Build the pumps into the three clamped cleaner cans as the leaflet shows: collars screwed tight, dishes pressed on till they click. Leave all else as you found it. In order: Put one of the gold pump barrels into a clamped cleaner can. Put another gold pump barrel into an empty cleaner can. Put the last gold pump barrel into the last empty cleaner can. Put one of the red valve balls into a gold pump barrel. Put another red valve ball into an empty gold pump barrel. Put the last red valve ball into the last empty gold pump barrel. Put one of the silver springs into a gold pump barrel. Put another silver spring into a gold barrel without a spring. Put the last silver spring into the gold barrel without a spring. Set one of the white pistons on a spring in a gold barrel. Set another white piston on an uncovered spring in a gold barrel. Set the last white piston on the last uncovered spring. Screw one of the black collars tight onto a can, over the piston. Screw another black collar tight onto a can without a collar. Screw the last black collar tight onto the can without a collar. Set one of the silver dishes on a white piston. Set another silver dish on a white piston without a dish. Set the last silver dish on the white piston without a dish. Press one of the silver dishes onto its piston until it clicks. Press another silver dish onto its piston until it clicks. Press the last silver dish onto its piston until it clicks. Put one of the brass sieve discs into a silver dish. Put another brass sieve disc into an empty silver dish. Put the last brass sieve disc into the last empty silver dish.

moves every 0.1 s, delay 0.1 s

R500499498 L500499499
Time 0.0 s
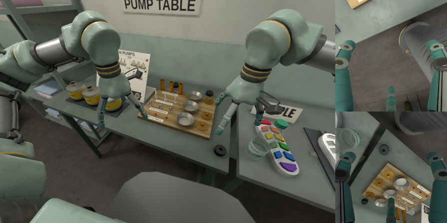C543 R554574324500600500403500525142t500418647i571541647m429541647e613529287 L461575331500600500597500474142t500582647i571459647m429459647e395535320 E515543

R500496498 L501496499
R500489498e499491501 L501489498e501491501
R501479499e499481501 L501479498e502481501
R501472499e499474501 L500472498e501474501
R501472498e500473501 L500472498e501473501
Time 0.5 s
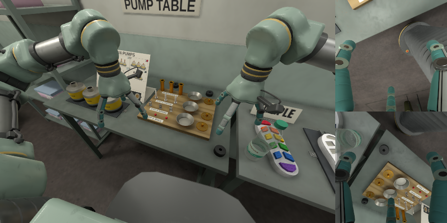C543 R554573323500600500403500525142t500418647i571541647m429541647e613529287 L461574331500600500597500474142t500582647i571459647m429459647e395535320 E515543

R500479498e500479501 L500478498e501479501
Re500489501
hold
hold
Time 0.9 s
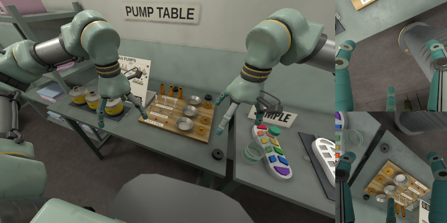C543 R554574324500600500403500525142t500418647i571541647m429541647e613529287 L461575331500600500597500474142t500582647i571459647m429459647e395535320 E515543

R501498499
hold
hold
hold
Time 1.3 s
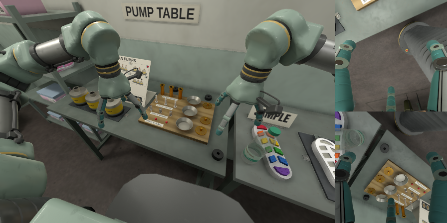C543 R554574323500600500403500525142t500418647i571541647m429541647e613529287 L461575331500600500597500474142t500582647i571459647m429459647e395535320 E515543

B501502501
B504508504
B508515507
B513523511
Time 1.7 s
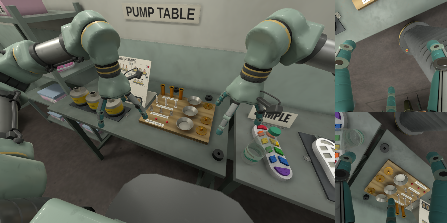C543 R554573324500600500403500525142t500418647i571541647m429541647e612529288 L461574331500600500597500474142t500582647i571459647m429459647e394535321 E515543

B517530514
B520537517
B523543520
B525548523
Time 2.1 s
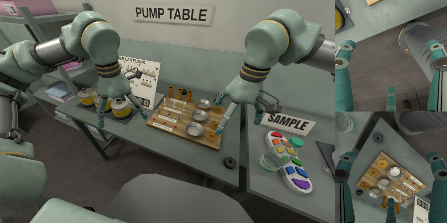C543 R554574324500600500403500525142t500418647i571541647m429541647e612529288 L461575332500600500597500474142t500582647i571459647m429459647e393536320 E515543

B528553525
B530557527
B532561529
B532563530
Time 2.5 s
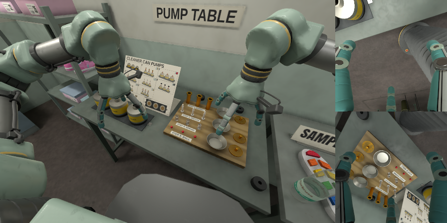C543 R554573324500600500403500525142t500418647i571541647m429541647e612529288 L461574331500600500597500474142t500582647i571459647m429459647e394535320 E515543

B534565531
B534566531
B534566531
B533565530
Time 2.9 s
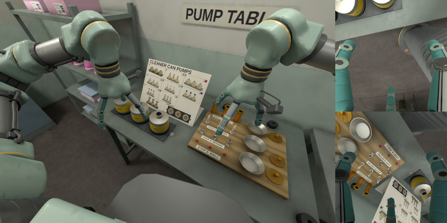C543 R554574323500600500403500525142t500418647i571541647m429541647e613529287 L461575331500600500597500474142t500582647i571459647m429459647e394535320 E515543

B533563530
B532560529
B530556527
B527552524
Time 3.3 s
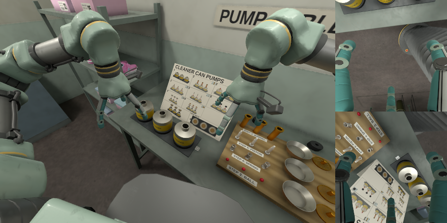C543 R555573323500600500403500525142t500418647i571541647m429541647e613529287 L461575331500600500597500474142t500582647i571459647m429459647e395535319 E515543

B525547522
B522541520
B519535517
B515528513
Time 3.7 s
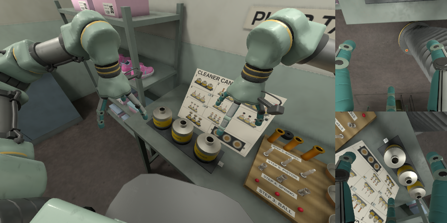C543 R555573323500600500403500525142t500418647i571541647m429541647e614529286 L461575331500600500597500474142t500582647i571459647m429459647e396535319 E515543

B511521510
B507514507
B504507503
hold
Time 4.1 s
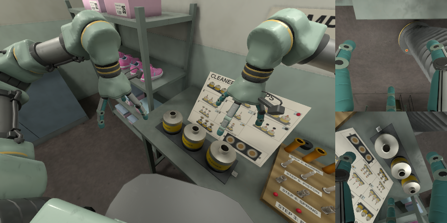C543 R555573323500600500403500525142t500418647i571541647m429541647e615529286 L462575331500600500597500474142t500582647i571459647m429459647e396535319 E515543

hold
hold
hold
hold
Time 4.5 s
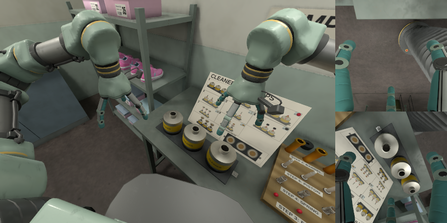C543 R555573323500600500403500525142t500418647i571541647m429541647e613529287 L461574331500600500597500474142t500582647i571459647m429459647e394535320 E515543

R498499500
hold
hold
L502498498
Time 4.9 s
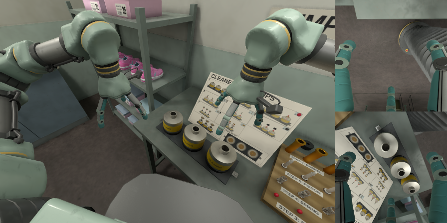C543 R555573324500600500403500525142t500418647i571541647m429541647e613529287 L461575331500600500597500474142t500582647i571459647m429459647e395535320 E515543

hold
hold
hold
hold
E488501
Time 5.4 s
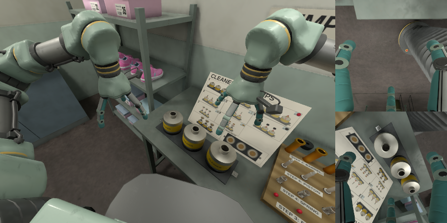C543 R554573324500600500403500525142t500418647i571541647m429541647e613529287 L461575331500600500597500474142t500582647i571459647m429459647e395535320 E515543

E464502
E430505
E397507
E370509
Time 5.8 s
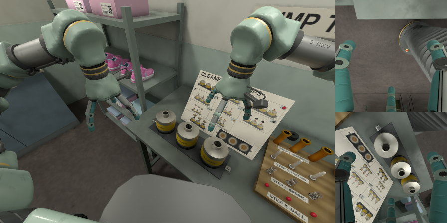C544 R543573329500600500401500514142t500418647i571541647m429541647e606529300 L450574326500600500599500485142t500582647i571459647m429459647e385535307 E508544

E355510
E351510
E361510
E382508
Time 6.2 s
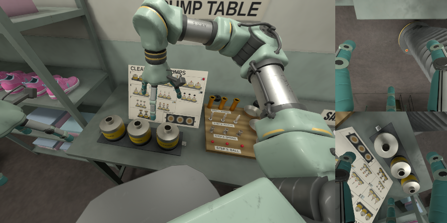C546 R484573337500600500409500459142t500418647i571541647m429541647e552528346 L407574285500600500591500541142t500582647i571459647m429459647e363535234 E476546

E414506
hold
hold
hold
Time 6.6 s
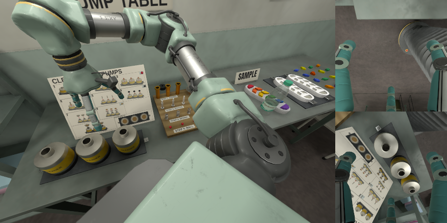C547 R442572322500600500434500425142t500418647i571541647m429541647e501528358 L393573242500600500566500575142t500582647i571459647m429459647e374534177 E451548

hold
hold
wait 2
R511503504t500506500i495497500m505497500 L496499491500498500500
R521507510500499500500t500512500i490494500m510494500 L490500482500495500500
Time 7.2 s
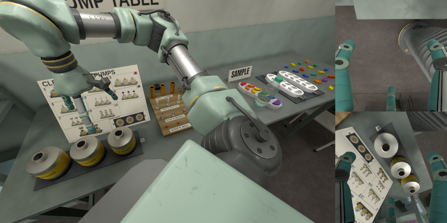C547 R440572320500600500436500423142t500418647i571541647m429541647e497528358 L393573239500600500564500577142t500582647i571459647m429459647e375534174 E450548

R533513523i490494500m510494500 L484503469500492500500
R540515533500498500500t500509499i491495499m509495499 L483507461500490500500
R543517542t500506500i491495500m509495500 L484512455500489501500
R543517546500498500500t500506500i490495500m510495500 L487517454500489501500
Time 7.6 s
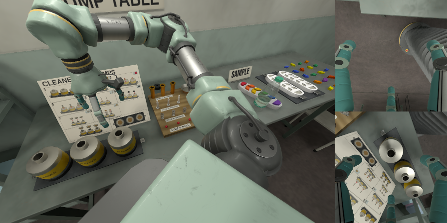C547 R448576326500600500437500422122t500430647i560534647m440534647e507530362 L389574231500600500559499581142t500582647i571459647m429459647e378536164 E450548

R542518548500498500500t500506500i490494500m510494500 L492522455500489500500
R541517549500498500500t500507500i490494500m510494500 L496526457499489500500
R540517549500498500500t500507500i490494500m510494500 L502530459499489500500
R540516549t500508500i490494500m510494500 L505531461499489500500
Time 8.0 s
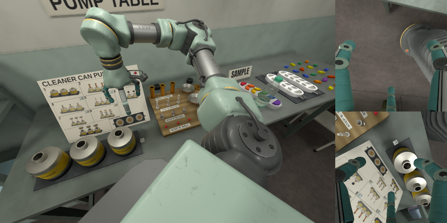C547 R461582342500600500439500421099t500438647i548528647m452528647e526535367 L384581216500600501548499588142t500582647i571459647m429459647e384541148 E450548

R540517549501498500500t500508500i490494500m510494500 L507528468500491500500
R539516550501498500500t500509500i490494500m510494500 L507522475500493500500
R538516551501498500500t500509500i491495500m509495500 L506514485
R538516551t500510500i495497500m505497500
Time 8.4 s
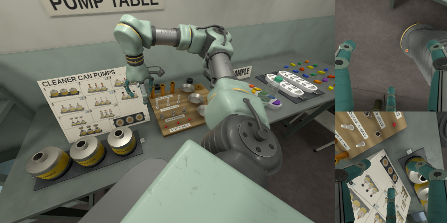C547 R474588359500600500440500420076t500448647i537521647m463521647e544539367 L386591205500600500538500593142t500582647i571459647m429459647e392547136 E450548

R537516552500498500500t500512500i496498500m504498500 L501501498500499500500
R536517552t500501500 L501499500
R535516553501498500500t500509498i486492496m514492496
R533515554501498500500t500504500i499500500m501500500
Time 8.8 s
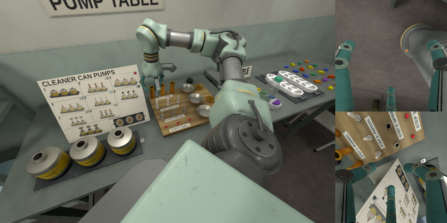C547 R486593376500600499442499418059t500460647i531518647m469518647e555542365 L386593203500600500536500593142t500582647i571459647m429459647e393547134 E450548

R530514555501498500500t500509498i492495497m508495497
R525513556501498500500t500502501i506504502m494503502
R514510552i505503501m495503501
R500506546501498499500
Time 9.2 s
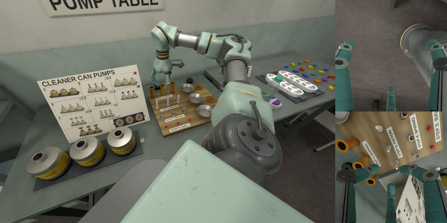C547 R496599394499600499444499417045t500466646i525514645m475514645e559545364 L386593203500600500536500593142t500582647i571459647m429459647e393547134 E450548

R479504538
R463505530501498500500
R452513521
R451522514501498500500
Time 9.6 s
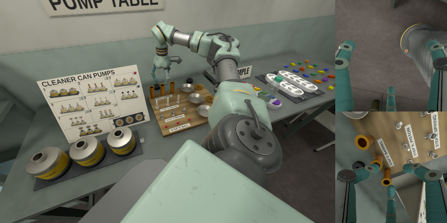C548 R492601409500600499446500416054t500465647i530518647m470518647e548544366 L386593203500600500536500593142t500582647i571459647m429459647e393547134 E450548

R458525507
R469523503
R483514501
R493507499
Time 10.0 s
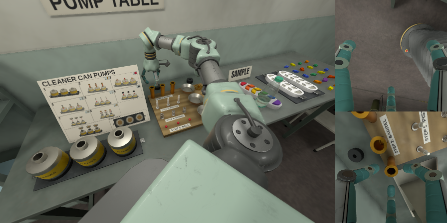C548 R478609413500600500447500415055t500465647i530518647m470518647e532548368 L386593203500600500536500593142t500582647i571459647m429459647e394547134 E450548

hold
hold
hold
hold
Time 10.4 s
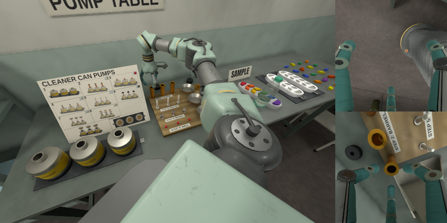C547 R475611413500600500447500415055t500465647i530518647m470518647e530549368 L386593203500600500536500593142t500582647i571459647m429459647e393547134 E450548

hold
hold
R502497498
L501498499
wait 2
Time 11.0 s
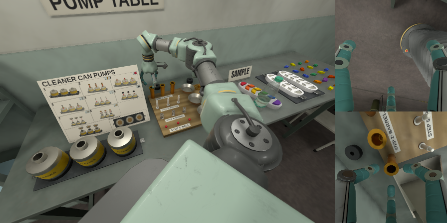C548 R475611413500600500447500415055t500465647i530518647m470518647e531549368 L386593203500600500536500593142t500582647i571459647m429459647e393547134 E450548

hold
R501511499t500505500i496498500m504498500
R501521499i496497500m504497500 L501499499
R501523499t500505500i496497500m504497500
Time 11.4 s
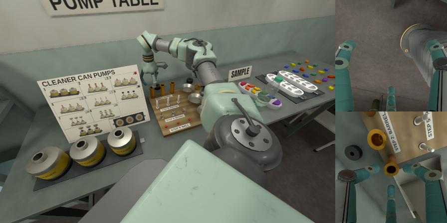C547 R476612413500600500447500415051t500467647i529517647m471517647e531549368 L386593203500600500536500593142t500582647i571459647m429459647e393547134 E450548

R500516500t500505500i496497500m504497500
Rt500505500i496498500m504498500 L501499499
R501502499t500505500i496498500m504498500
Rt500505500i496498500m504498500
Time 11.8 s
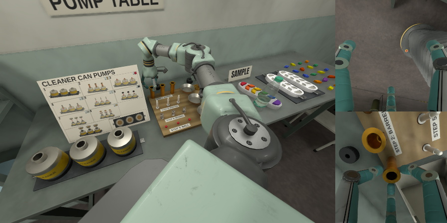C548 R475618413500600500447500415039t500473647i524514647m476514647e530552368 L386593203500600500536500593142t500582647i571459647m429459647e393547134 E450548

Rt500505500i496498500m504498500
Rt500505500i496498500m504498500
Rt500503499i497498499m503498499
Rt500508496i490494495m510494495
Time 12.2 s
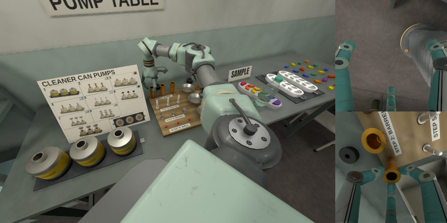C547 R475618413500600500447500415033t500477647i522513647m478513647e530553368 L386593203500600500536500593142t500582647i571459647m429459647e393547134 E450548

Rt500514493i483489491m517490491
Rt500516493i481488490m519489490
R501497499t500515493
R501491499
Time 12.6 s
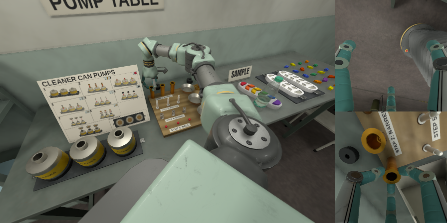C548 R475618413500600500447500415030t500478646i520512646m479512646e530553368 L386593203500600500536500593142t500582647i571459647m429459647e393547134 E450548

R502482499
R506471500
R512463499
R520455493e519475499
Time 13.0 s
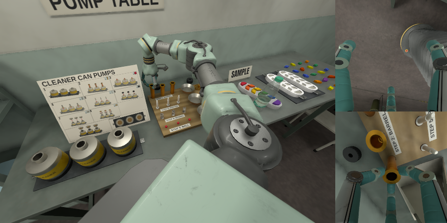C548 R476613413500600500447500415030t500478646i520512646m479512646e531550368 L386593203500600500536500593142t500582647i571459647m429459647e393547134 E450548

R526450485e530472497
R529452471
R528458458
R525467446
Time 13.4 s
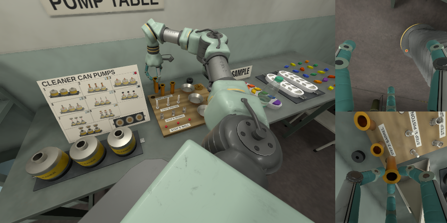C548 R484598407500600501447500415030t500478646i520512646m479512646e541542367 L386593203500600500536500593142t500582647i571459647m429459647e393547134 E450548

R521473439
R511478431
R499481426
R482483424
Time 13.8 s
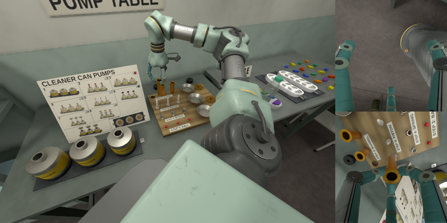C547 R490589388500600501447501415030t500478646i520512646m479512646e555539364 L386593203500600500536500593142t500582647i571459647m429459647e393547134 E450548

R468484425
R455486428
R447488432
R441489436
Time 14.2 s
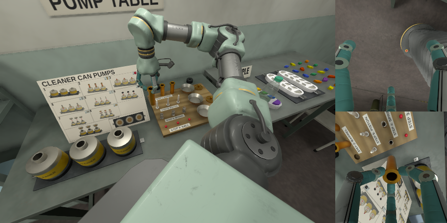C547 R479584364500600501447501415030t500478646i520512646m479512646e551538365 L386593203500600500536500593142t500582647i571459647m429459647e393547134 E450548

R439490440
R437490442e421490497
R435491445e419490491
R433491447
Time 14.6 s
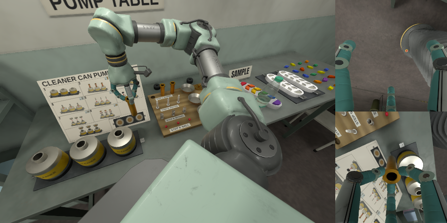C547 R459582344501600501447501415030t500478646i520512646m479512646e528535366 L386593203500600500536500593142t500582647i571459647m429459647e393547134 E450548

R432491449
R431492451
R430492452
R430494453
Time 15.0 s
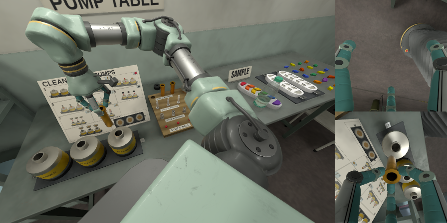C547 R436579327501600500447501415030t500478646i520512646m479512646e501532360 L386593203500600500536500593142t500582647i571459647m429459647e394547134 E450548

R430494453
R430496455
R429497456
R428499458
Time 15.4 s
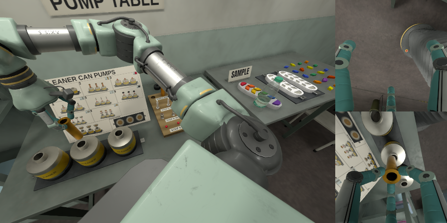C547 R412578312501600500447501415030t500478646i520512646m479512646e477529346 L387593203500600500536500593142t500582647i571459647m429459647e394547134 E450548

R429502461
R436506468
R445509477
R457513488
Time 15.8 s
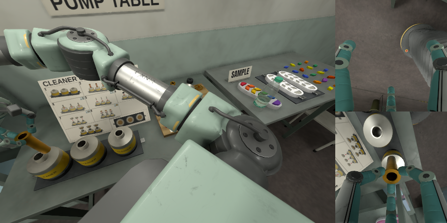C547 R389580299501600500447501415030t500478646i520512646m479512646e457529323 L387593203500600500536500593142t500582647i571459647m429459647e394547135 E450548

R470515499
R484514505
R494508506
hold
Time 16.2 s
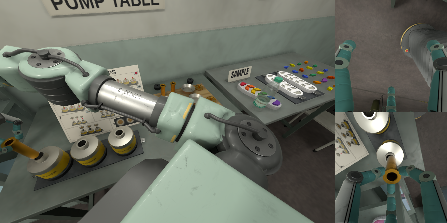C547 R378585298501600500447500415030t500478646i520512646m479512646e449533307 L387593203500600500536500593142t500582647i571459647m429459647e394547135 E450548

hold
R503499500500500501500
hold
Rt500514494m519490490
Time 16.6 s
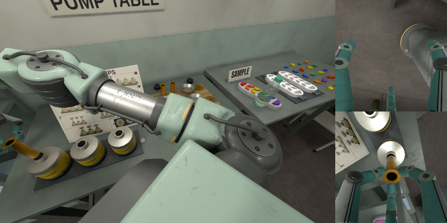C547 R377586298500600500447500415030t500478646i520512646m479512646e448534306 L387593203500600500536500593142t500582647i571459647m429459647e394547135 E450548

R504498500
hold
hold
R503501501
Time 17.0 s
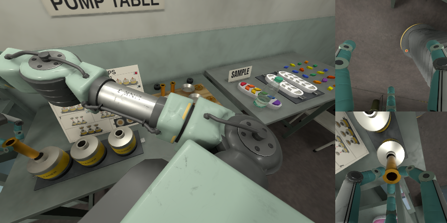C547 R378586299500600500447500415030t500478646i521512646m480512646e448534307 L387593203500600500536500593142t500582647i571459647m429459647e394547135 E450548

R503504501
R503505501
R504504501
R504504501
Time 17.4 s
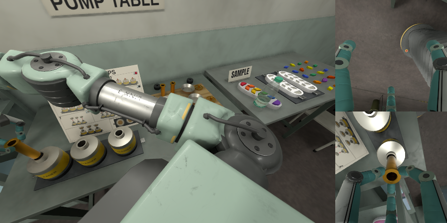C547 R377587299500600500447500415030t500478646i521512646m480512646e448535307 L387593203500600500536500593142t500582647i571459647m429459647e394547135 E450548

R504506500
R503513500
R503522499
R503530500
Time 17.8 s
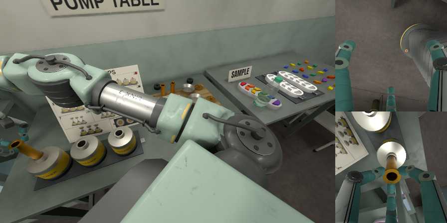C547 R378591299500600500447500415030t500478646i521512646m480512646e448536308 L387593203500600500536500593142t500582647i571459647m429459647e394547135 E450548

R503535500
R503536500
R503536500
R503533500
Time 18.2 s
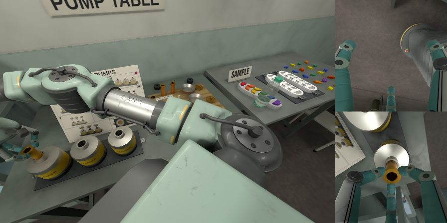C547 R378603299500600500447500415030t500478646i521512646m480512646e448543310 L387593203500600500536500593142t500582647i571459647m429459647e394547135 E450548

R503527500
R503517500
hold
hold
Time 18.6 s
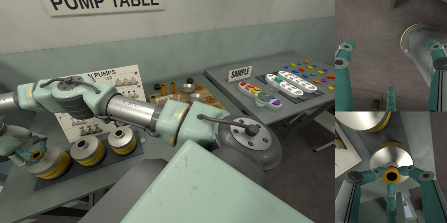C547 R378612299500600500447500415030t500478646i521512646m480512646e448550311 L387593203500600500536500593142t500582647i571459647m429459647e394547135 E450548

hold
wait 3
R504498500
R505498501
hold
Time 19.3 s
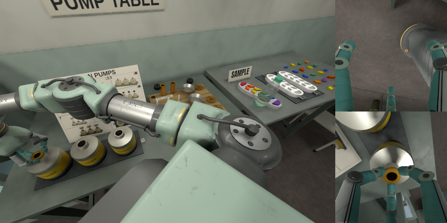C547 R378612299500600500447500415030t500478646i521512646m480512646e448550311 L387593203500600500536500593142t500582647i571459647m429459647e394547135 E450548

hold
Ri483488490m517489492
hold
hold
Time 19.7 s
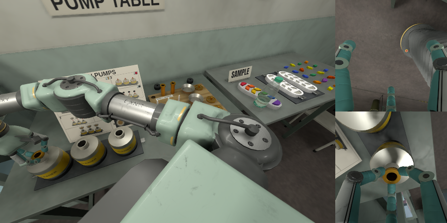C547 R378612299500600500447500415029t500478646i520512646m480512646e449550312 L387593203500600500536500593142t500582647i571459647m429459647e394547135 E450548

R504499500t500508497i490493496m510494496
Rt500501500i499499500m501499500
Rt500499500i501501500m499501500
Rt500497500i502501500m498501500
